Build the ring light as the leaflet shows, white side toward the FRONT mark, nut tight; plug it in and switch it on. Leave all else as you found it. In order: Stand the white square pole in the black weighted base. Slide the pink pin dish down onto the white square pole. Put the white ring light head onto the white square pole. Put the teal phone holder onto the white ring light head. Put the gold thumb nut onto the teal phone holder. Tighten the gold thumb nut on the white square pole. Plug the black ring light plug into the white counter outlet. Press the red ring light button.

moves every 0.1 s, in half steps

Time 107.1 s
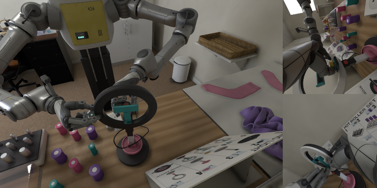C542 R463588327598509518518500402004t517541632i516572634m507549568r489547560e329584373 L483599337513544411599500515019t515473635i516424636m507453581r489456572e555554448

Rt504541475 L511496555t501494499
Rt504541475 L483496551t501498499
Rt504541475 L459498525t500501500
Rt504541475 L476500496t500504501
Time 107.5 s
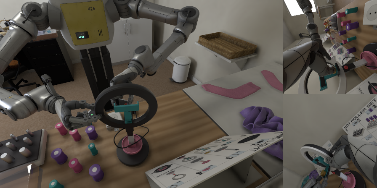C542 R463588327598510518518500402004t517541632i516572634m507549568r489547560e329584373 L479599345513543411599500514018t515473634i516424636m507453581r489456572e557553452

Rt504541475 L506500477
Rt504541475 L518500473t500501500
Rt503541475 L511498473
R503498507t503541475 L498498470
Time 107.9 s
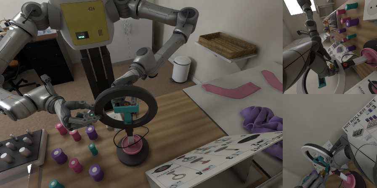C542 R463588327598510518518500402004t517541632i516572634m507549568r489547560e329584373 L482599340513544411599500515024t514479635i516424636m507453581r489456572e556554450

Rt503541475 L491498470
Rt503541475 L501498481t501493499
Rt503541475 L516498498t502492499
Rt503541475 L518496531t502492499
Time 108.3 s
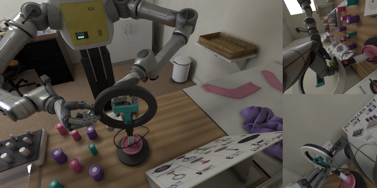C542 R463588327598509518518500402004t517541632i516572634m507549568r489547560e329584373 L483599337513544411599500514019t515474634i516424636m507453581r489456572e555555448

Rt503541475 L510496557
Rt503541475 L484496549t500499500e511490517
Rt503541475 L460498524t500501500e492490483
Rt502541475 L474500495t500502501e488498478
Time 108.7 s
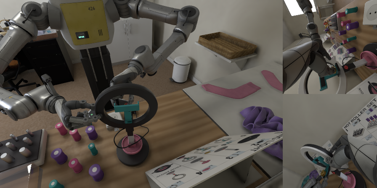C542 R463588327598510518518500402004t517541632i516572634m507549568r489547560e329584373 L479599345513543411599500514019t515474634i516424636m507453581r489456572e557553451

Rt502541475 L506500477t500502501
Rt502541475 L518500473
Rt502541475 L512500475t500499500
Rt502540475i512445465 L498498470
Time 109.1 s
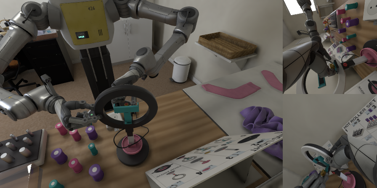C542 R463588327598510518518500402004t517541632i516572634m507549568r489547560e329584373 L482599340513544411599500515024t514479635i516424636m507453581r489456572e556553450

Rt502540475 L490498469t501495499
Rt502541476 L499498480t501493499
Rt502541475i511445466 L514496500t502492499
Rt502541475 L519496532t502492499
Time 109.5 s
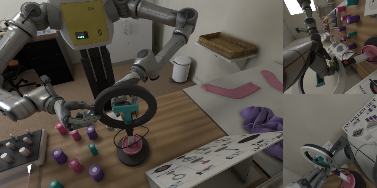C542 R463588327598509518519500402004t517541632i517572634m507549568r489547560e329584373 L483599337513544411599500514019t515474634i516424636m507453581r489456572e555554448

Rt502541475 L512498558t501495499
Rt502541476 L484496549t501498499
Rt501541476 L460498524t500501500
Rt501541475 L474500495t500503501
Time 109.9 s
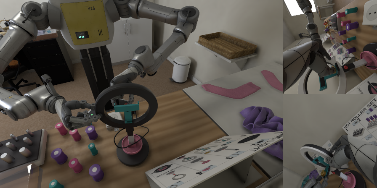C542 R463588327598510519519500402004t517541632i517572634m507549568r489547560e329584373 L479599345513544411599500514018t515473634i516424636m507453581r489456572e557553452

Rt501541475 L506498477
Rt501540475 L518498473t500501501
Rt501540475 L511498473
Rt501540476 L498498470t500499500
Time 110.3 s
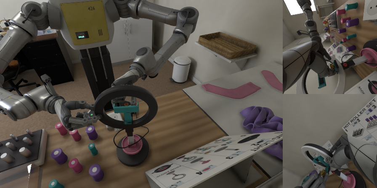C542 R463588327598510518518500402004t517541632i517572634m507549568r489547560e329584373 L482599340513544411599500515024t514479635i516424636m507453581r489456572e556553450

Rt501540476 L490498469t501496499
Rt501540476 L499498480t501493499
Rt501540476 L514498497t502491499
Rt501540476 L516498523t502492499
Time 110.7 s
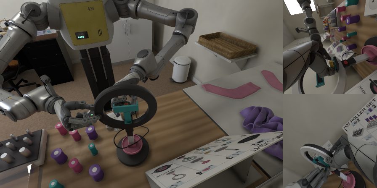C542 R463588327598509518518500402004t517541632i517572634m507549568r489547560e329584373 L483599337513544411599500514019t514474634i516424636m507453581r489456572e555554448

Rt501540476 L508496539t501495499
Rt500540476 L501496532
Rt500540476i510445465
Rt500540476 Lt500499500
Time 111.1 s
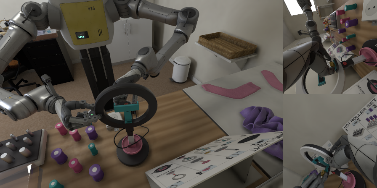C542 R463588327598510519519500402003t517541632i517572634m507549568r489547560e329584373 L483599342513544411599500514017t515472634i516424636m507453581r489456572e557554452

Rt500540476
Rt500540476
Rt500540476 Lt500499500
Rt500540476 L500498500500496500500i500502500
Rt500540476 L502498494500486500500t500500501
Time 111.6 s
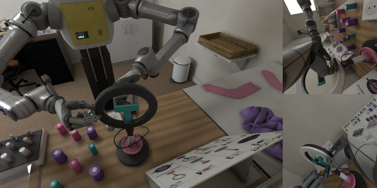C542 R463588327598510519519500402004t517541632i517572634m507549568r489547560e329584373 L484599341515544411599500517017t515472634i517425636m507453581r489456572e557554452

Rt500540476 L498498492500478500500t500501500e487480472
Rt500540476 L496496495500472500500t500501500
Rt500540476 L493496500501468498500
Rt500540476 L493498500501468498500
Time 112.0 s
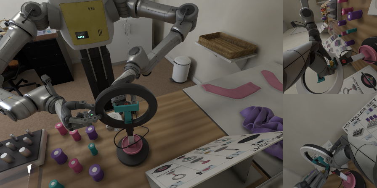C542 R463588327598509519519500402004t517541632i517572634m507549568r489547560e329584373 L484599340533544417593500537018t515473634i517426636m507453581r489456572e554549445

Rt500540476 L493498500501466498500
Rt500540476 L494498501501466498500
Rt500540476 L494498501499470497500
Rt500540476 L494498501498474499500
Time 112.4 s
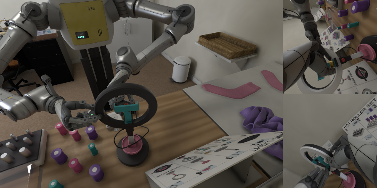C542 R463588327598509519519500402004t517541632i517572634m507549568r489547560e329584373 L484599340552544427582499557018t515473634i517426636m507453581r489456572e549549437

Rt500540476 L496498502500482500500
Rt500540476
Rt500540476
Rt500540476
Rt499540476
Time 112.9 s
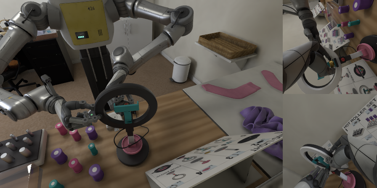C542 R463588327598510519519500402004t517541632i517572634m507549568r489547560e329584373 L484599340556544430579499562018t515473634i517426636m507453581r489456572e546549435

Rt499540476 Lt501497500i500504500
Rt499540476 L499496502t501495500i500506500
Rt499540476
Rt499540476 Lt500501500i500506500
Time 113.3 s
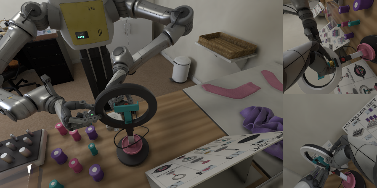C542 R463588327598510519519500402004t517541632i517572634m507549568r489547560e329584373 L484599340556544430579499562012t515470634i517431636m507453581r489456572e546549435

Rt499540476 L501498503t500495499i500505499m500500499
Rt499540476 Lt503475492i504524491m500500497r500500498
Rt499540476 Lt506456479i508540477m500500496r500500497
Rt499540476 Lt508448470i511548467r500500497
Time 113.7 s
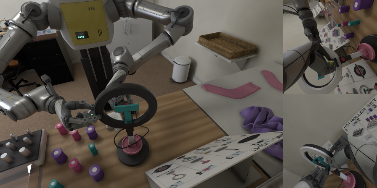C542 R463588327598510519519500402004t517541632i517572634m507549568r489547560e329584373 L484599340556544430579499562008t516468634i517434635m507453577r489456569e546549435

Rt499540476 Lt507449470m500500497r500500497
Rt499540476 Lt508449470i511549466m500500497r500500497
Rt499540476i510444465 Lt507451471m500500497r500500497
Rt499540476 Lt507452472i512552466m500500497r500500497
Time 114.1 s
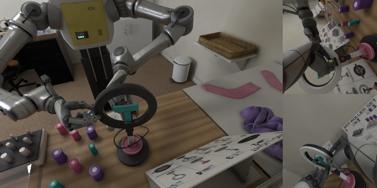C542 R463588327598510519519500402003t517541632i517572634m507549568r489547560e329584373 L484599340556544430578499562007t516465633i517431635m507453574r489456566e547549435

Rt499540476 Lt507453472m500500497r500499497
Rt499540476 Lt507452472m500500497r500499497
Rt499540476 L496498502500502500500t507452472m500500497r500499497
Rt499540476 L496498502500508500500t507452472m500500497r500499497e506496506
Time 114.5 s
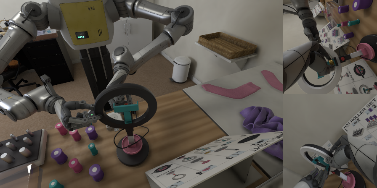C542 R463588327598510519519500402003t517541632i517572634m507549568r489547560e329584373 L484599340555544429579499561007t516465633i517431635m507453570r489455562e547549435

Rt498540476 L498498503499516502500t506453472m500499497e511490512
Rt498540476 L499498504499522502500t506452472r500499499
Rt498540476 L501498506500528500500t506453472m500499499
Rt498540476 L501498506499532502500t506453472
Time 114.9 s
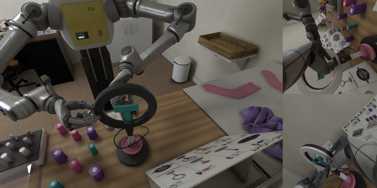C542 R463588327598510519519500402003t517541632i517572634m507549568r489547560e329584373 L484599340543544421588499547007t516465633i516431635m507452568r489454560e551547440

Rt498540476 L501498506499534502500t506453472
Rt498540476 L502498504501534503500t506453473
Rt498540476 L502498504502530501500t506453473
Rt498540476i510444464 L499498504500522500500t506453473
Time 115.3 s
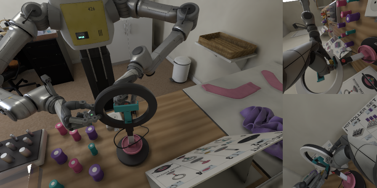C542 R463588327598510519519500402003t517541632i517572634m507549568r489547560e329584373 L485599340525545414596499527007t516464633i516430635m507452568r489454560e555549447

Rt498540476 L498498503499514502500t505454473i512554465
Rt498540476 L496498502499512502500t505454473
Rt498540476 L496498502500512500500t505455473
Rt498540476 L498498503500512500500t505455473
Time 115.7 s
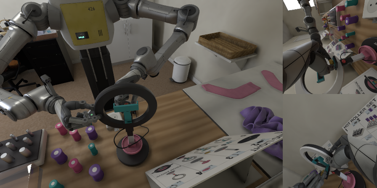C542 R463588327598510519519500402004t517541632i517572634m507549568r489547560e329584373 L485599340518544412598500519007t516463633i516430635m507452568r489454560e557551450

Rt498540476 L498498503499516502500t505455473i512554464
Rt498540476 L499498502499524502500t505455474
Rt497540476 L499498502502528501500t505455474
Rt497540476 L498498503500522500500t505455474
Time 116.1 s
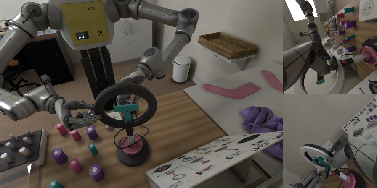C542 R463588327598510519519500402004t517541632i517572634m507549568r489547560e329584373 L485599340504545411600500504006t516463632i516429635m507452568r489454560e558555453

Rt497540476 L496498502499516502500t504455474
Rt497540476 L496498502499512502500t504456474i512555464
Rt497540476 L495496504500512500500t504456474
Rt497540476 L495498504500512500500t504456474
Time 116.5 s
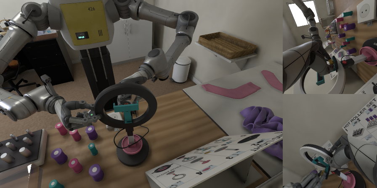C542 R463588327598510519519500402004t517541632i517572634m507549568r489547560e329584373 L485599340496544410600500496006t516463632i516429635m507452568r489454560e558558454

Rt497540476 L496498502502516501500t504456475
Rt497540476 L498496503501526503500t504456475
Rt497540476 L499498502499532502500t504456475
Rt497540476 L499498502499534502500t504456475
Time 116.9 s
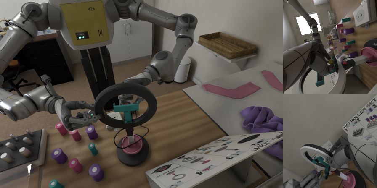C542 R463588327598510519519500402004t517541632i517572634m507549568r489547560e329584373 L486599340480544412598501478006t516463632i516429635m507452568r489454560e557561454

Rt497540476 L499496502500534500500t504456475
Rt497540476 L499496502500534500500t504456475
Rt497540476 L497498501502530501500t503456475i512556463
Rt497540476 L496498502501522503500t503457475
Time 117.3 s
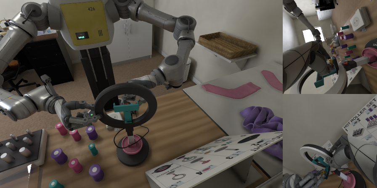C542 R463588327598510519519500402004t517541632i517572634m507549568r489547560e329584373 L486599339462544419591501458006t517462632i516428635m507452568r489454560e554562449

Rt497540476 L495496504500516500500t503457476
R499498504t497540476 L498498503500500500500t503458476
R498498503t497540476 L498498503t502458476i512557462
Rt497540476i509444464 Lt502459477
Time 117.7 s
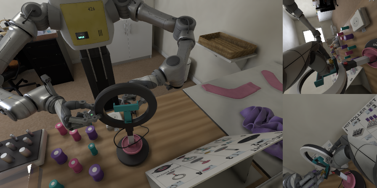C542 R463588327598509519519500402004t517541632i517572634m507549568r489547560e329584373 L486599339462544419591501458005t517461632i516427635m507452568r489454560e554563449

Rt497540476 Lt502460477
Rt497540476 Lt502460477i512559461
Rt497540476 Lt501462479i511557464
Rt497540476 Lt500480492i505531489
Rt497540476 L497496505t500501500i499500500
Rt497540476 Li499499500
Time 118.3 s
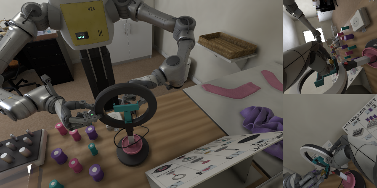C542 R463588327598509519519501402004t517541632i518572634m507549568r489547560e329584373 L486599340462544419591502458007t517463632i519427636m507452568r489454560e554563449

Rt497540476 L499498504
Rt496539476 L496498502500500500500t500499499i500499499
Rt496539476 L492498502500498500500t500500499i500499500
Rt496539476 L491498503500494500500i500498500
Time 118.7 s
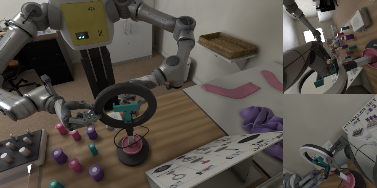C542 R463588327598510519519501402003t517541632i518572634m507549568r489547560e328584373 L486599340462544419591502458011t516465632i517425635m507452568r489454560e554563449

Rt496539476 L492496504500490500500i500499500
Rt496539476 L492496504500482500500i500501500
Rt496539476 L493498503498474499500i500502500
Rt496539477 L492498504499468497500t501496499i500503500
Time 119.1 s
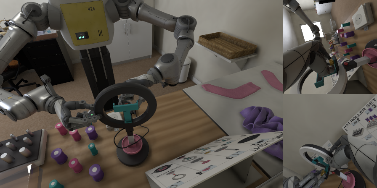C542 R463588327598510519519501402004t517541632i518572634m507549568r489547560e328584373 L485599340473544414596501471012t516466632i517424635m507452568r489454560e556563452

Rt496539477 L491498506501468498500i500503500
Rt496539477 L492498504500468500500t501495499
Rt496539477 L492498504500468500500t501493498
Rt496539477 L491496503500468500500t502492498
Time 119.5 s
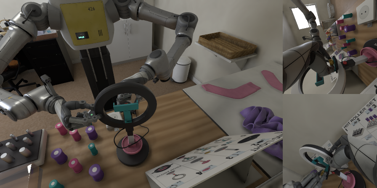C542 R463588327598510519519501402004t517541632i518572634m507549568r489547560e328584373 L485599340495545411600501495010t516466632i517427635m507452568r489454560e557559454

Rt496539476 L491496503498466499500t502492497
Rt496539476 L492498504498470499500t502491497
Rt496539477 L493498507501476498500t502490496
Rt496539477 L494496506501484498500
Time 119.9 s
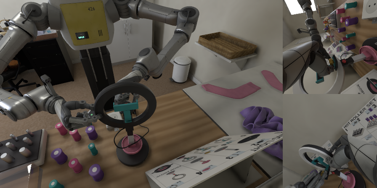C542 R463588327598510519519501402003t517541632i518572634m507549568r489547560e328584373 L485599340515544412599500517009t516465631i517427635m507452568r489454560e557552450

Rt496539477
Rt496539477
Rt496539477 Lt502491497
Rt496539477 Lt501494499i500499500m500501503r500501502
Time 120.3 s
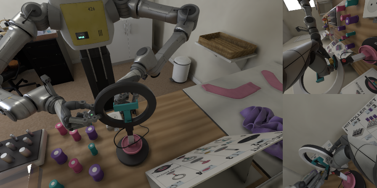C542 R463588327598510519519501402003t517541632i518572634m507549568r489547560e328584373 L485599339518544412598500520008t517463631i517427635m507452568r489454560e556550449

Rt496539477 L493498507498496499500t499506503i500503500m499501512r500503511
Rt496539477 L488498511496492499500t499508503i500504500
Rt496539477 L488498511496492499500t499507502
Rt496539477 L493498507498494499500i500504500
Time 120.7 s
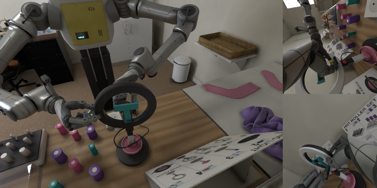C542 R463588327598510519519501402003t517541632i518572634m507549568r489547560e328584373 L483599341521543412597500524014t515471634i517430635m506453579r489457571e556551449

Rt496539477 L498500503i500504500m500500501
Rt496539477 Li500504500
Rt496539477 Lt501484496i502514495m500500499r500500499
Rt496539477 Lt504463486i506533484m500500497r500500497
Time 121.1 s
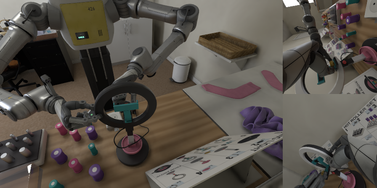C542 R463588327598510519519501402003t517541632i518572634m507549568r489547560e329584373 L483599341522543412597500525011t515470634i517433635m506453579r489457571e556550448

Rt496539477 Lt507448472i510547469
Rt496539477 Lt508448471i511547467m500500497r500500497
Rt496539477 Lt507449471i511548467m500500497r500500497
Rt496539477 Lt507451472i512550466m500500497r500500497
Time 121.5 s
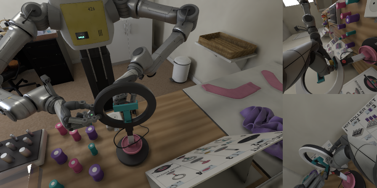C542 R463588327598510519519501402003t517541632i518572634m507549568r489547560e328584373 L484599341523542412597500525007t516465633i517431635m507453575r489457567e556550448

Rt496539477 Lt506453473i512552466m500500497r500500497
Rt496539477 Lt506454474m500500497r500499497
Rt496539477 L493496503500504500500t506454474m500500497r500499497
Rt496539477 L496496502500510500500t506454473m500500497r500499497
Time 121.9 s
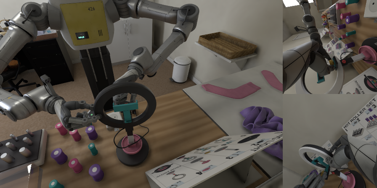C542 R463588327598510519519501402003t517541632i518572634m507549568r489547560e328584373 L484599341522543412597500524007t516465633i516431635m507453572r489456563e556550448

Rt496539477 L498498503500516500500t506454473m500500497
Rt496539477 L501498506499522502500t506454473m500500497r500499498
Rt496539477 L501498506499530502500t505454474i512553465m500499498
Rt496539477 L501498503500534500500t505455475m500499498r500498499
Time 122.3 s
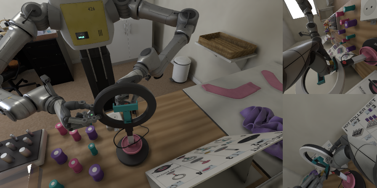C542 R463588327598510519519501402003t517541631i518572634m507549568r489547560e328584373 L484599341506542410600500507006t516464632i517432634m507452568r489455561e558555453

Rt496538477 L502498501500534500500t505455474i512552466
Rt496538477 L498498499500528500500t505456475
Rt496539477 L497498498500520500500t505456475
Rt496538478 L494498498499512502500t505457475
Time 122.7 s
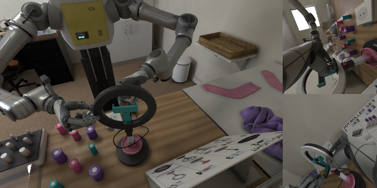C542 R462588327598510518518501402003t517542631i518573634m507549568r489547560e328584373 L484599342491543410599500490001t517461632i517436633m507452567r489453560e558562456

R499498504500500500500t496537479i509442463 L497498501500496500500t506456474i510545472
Rt496537479 Lt506458474i510545471
Rt496537478 Lt505461475
Rt496537478 Lt505462475i511547469
Rt496537478 Lt505462475
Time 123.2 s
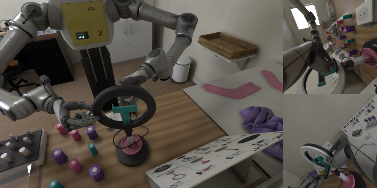C542 R462588326598510517517501402003t517542631i518573634m507549568r489547560e328585374 L485599342493543410600500492000t518457631i517434634m507452567r489453560e558561456

Rt496537478 Lt505462475
Rt497527487i506456479 Lt505463477i510546471
R495498504500500500500t498508497i501486497 L498496499t501479489i506531485m500500502r500501503
R492498502t500499500i500501500 L502496501t496511502i500497500m500501508r500503507
R494498501500500500500 Lt494533504i499474502m500503509r500502507
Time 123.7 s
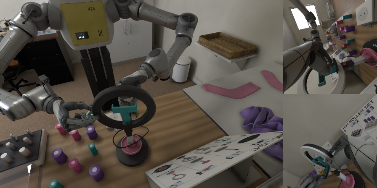C542 R461588326598510517517501401007t517538633i517571634m507549568r489547560e328585374 L485599342493543410600500492000t518458631i517436634m507452570r489455563e558561456

R496498502i501503500 Lt494538503i499468501m500501510r500501506
Rt500501499i500501500 Li499470500r500501505
R496498502t500498499i500503500 L498496506t498510499i500490499m500499504
R486496500t498490501i499509501m500499504r500498504 L501490517i500500501
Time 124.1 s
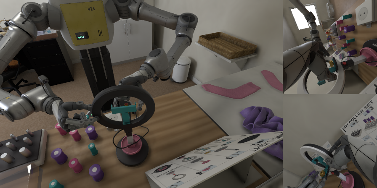C542 R461588326598510517517501401008t517538631i517576634m507549568r489547560e327584374 L485599342493543410600500492050t511494634i516403635m507453580r489457571e558561456

R472502498t496480502i499512501m500498507r500499505 L502486530t500498500i500504501
R464524500499500497500i499509501m500498508r500499506 L502484547504496505500
R468550501502500494500t498489501m500500507r500499506 L503486557508492513500
R490578501501500491500i499500500m500500505r500499505 L507498548514486519500
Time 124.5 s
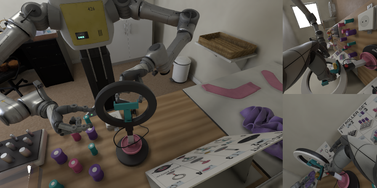C542 R454594325598508517517501401031t514519634i516587635m507546576r489545567e322580374 L486596351494545411600504496046t512492634i516406636m507453580r489457571e562558463

R515594503501500491500i500498500m500501504r500498504 L507512533518484524500
R545590508501500491500m500500502 L505520525518484527500
R564572512502500494500i500497500r500499502 L506520521518482527500
R569542515501500496500i500497500r500500501 L506518521518482527500
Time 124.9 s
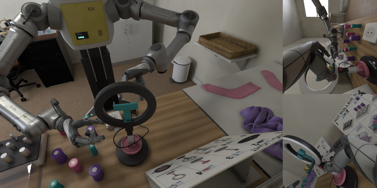C542 R462612326598501518518500402032t513519634i516585635m507547580r489543571e333590374 L487600357496557418597523510046t512492634i516406636m507453580r489457571e563561469

R562516515 L504518522519482525500
R547502512 L504518522518482524500
R533498508 L503518521517482526500
L503520521518482527500
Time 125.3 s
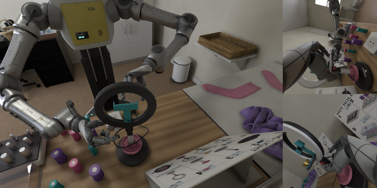C542 R474615328598500518518500402030t513519634i516583635m507547580r489543571e343596375 L488605362494567426588538527046t512492634i516406636m507453580r489457571e564566475

R503496502 L504520519519482525500
L504520519519482525500
L504520519518482524500
L507520519518482524500
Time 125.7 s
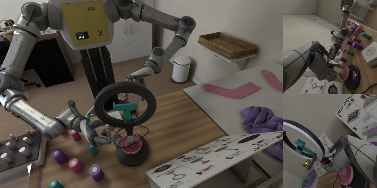C542 R474614328598500518518500402030t513519634i516583635m507547580r489543571e343596375 L489610366490576435575549545046t512492634i516406636m507453580r489457571e563571480

L506520521518480527500
L506520521518480527500
L506520521518482524500
L505520518518482524500
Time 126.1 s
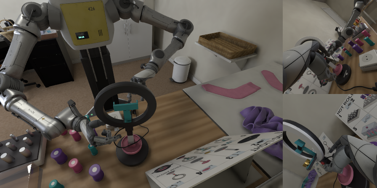C542 R474614328598500518518500402030t513519634i516583635m507547580r489543571e343596375 L491615371483582445556554562046t512492634i516406636m507453580r489457571e562576485

L504520519518482524500
L506522521519482525500
L507522522518482527500
L507522519518482527500
